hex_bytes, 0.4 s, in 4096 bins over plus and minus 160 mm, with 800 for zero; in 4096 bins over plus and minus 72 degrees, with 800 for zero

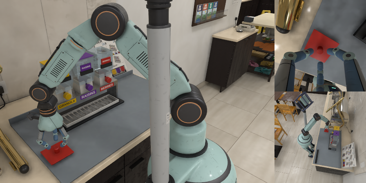R -331 629 691, 0 100 0, 70 0 72, 43, tips 0 -29 146, 25 15 146, -26 15 146. Base. Camera 698, 1 49 87, 100 -1 0

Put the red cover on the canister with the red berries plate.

8027F48967FE807800BF08008398017D37E380082B7E7800800800800
